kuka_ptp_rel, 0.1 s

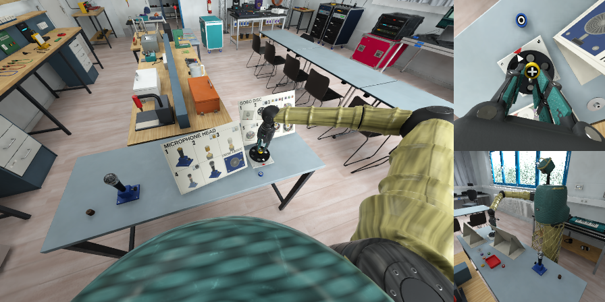R joints 93 60 69 111 85 73 -90, 673 -323 980, 0 0 -100, 63 78 0, 26. Torso joints 806. Base. Head -10 50. Camera 126 -15 1650, 63 -11 -77, -17 -98 0

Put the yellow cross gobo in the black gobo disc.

PTP_REL {A1 0.04, A2 -1.35, A3 -0.06, A4 -1.63, A5 0.63, A6 -0.04, A7 -4.68}
GRIP(0.5)
